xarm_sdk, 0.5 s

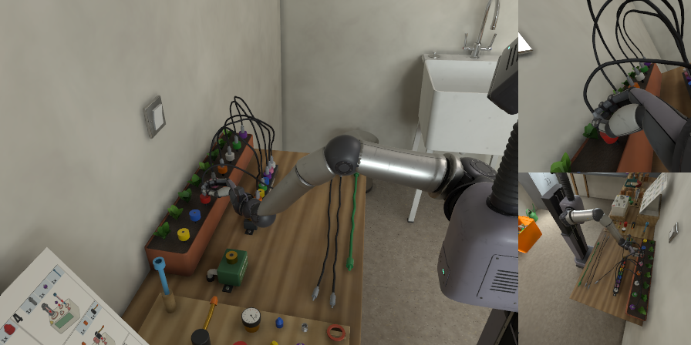R 727 -222 143, 99 14 -5, 14 -99 7, 6, tips 13 31 104, 21 48 105, 5 50 105, -9 35 47. Base. Camera 324 628 808, 23 -80 -56, -97 -24 -5
arm.set_servo_cartesian([727.4, -222.1, 142.5, 126.7, -84.8, 61.4])
arm.set_gripper_position(64)
arm.move_thumb(13.3, 30.6, 104.0)
arm.move_index(20.6, 48.5, 105.3)
arm.move_middle(5.1, 50.0, 105.3)
arm.move_ring(-8.5, 35.5, 46.9)
base.move(0.0, 0.0, 0.0)

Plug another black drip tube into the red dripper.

arm.set_servo_cartesian([727.3, -218.9, 129.6, 134.1, -84.6, 54.1])
arm.set_gripper_position(0)
arm.move_thumb(14.5, 48.9, 96.5)
arm.move_index(17.9, 37.6, 101.1)
arm.move_middle(4.5, 40.1, 100.7)
arm.move_ring(-8.5, 35.5, 46.8)
